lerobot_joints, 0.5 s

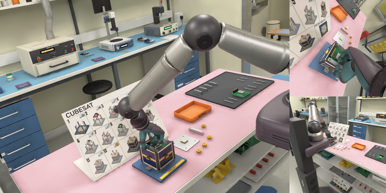R joints -54 64 -18 72 -5 63 132, 494 307 961, -1 16 -99, 7 -98 -16, 1, tips 17 35 106, 18 58 108, 7 44 69, -10 40 61, -21 40 55. Torso joints 851. Base. Camera -223 833 1585, 73 -55 -41, -64 -75 -14
{"j1.pos": -53.6, "j2.pos": 63.9, "j3.pos": -18.4, "j4.pos": 71.8, "j5.pos": -5.1, "j6.pos": 63.4, "j7.pos": 131.9, "grip.pos": 1, "thumb_x.pos": 17.4, "thumb_y.pos": 34.7, "thumb_z.pos": 106.1, "index_x.pos": 18.3, "index_y.pos": 57.7, "index_z.pos": 108.0, "middle_x.pos": 6.6, "middle_y.pos": 44.0, "middle_z.pos": 69.4, "ring_x.pos": -9.9, "ring_y.pos": 40.1, "ring_z.pos": 61.3, "little_x.pos": -20.8, "little_y.pos": 40.1, "little_z.pos": 55.3, "t1.pos": 851.0, "forward.pos": 0.0, "left.pos": 0.0, "turn_left.pos": 0.0}

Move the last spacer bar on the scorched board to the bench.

{"j1.pos": -54.0, "j2.pos": 59.3, "j3.pos": -19.1, "j4.pos": 73.1, "j5.pos": -5.6, "j6.pos": 66.5, "j7.pos": 130.6, "grip.pos": 0, "thumb_x.pos": 18.3, "thumb_y.pos": 43.8, "thumb_z.pos": 101.7, "index_x.pos": 20.2, "index_y.pos": 48.7, "index_z.pos": 102.9, "middle_x.pos": 6.7, "middle_y.pos": 44.0, "middle_z.pos": 64.7, "ring_x.pos": -9.8, "ring_y.pos": 40.9, "ring_z.pos": 56.8, "little_x.pos": -21.2, "little_y.pos": 40.8, "little_z.pos": 52.3, "t1.pos": 851.1, "forward.pos": 0.1, "left.pos": 0.0, "turn_left.pos": 0.0}
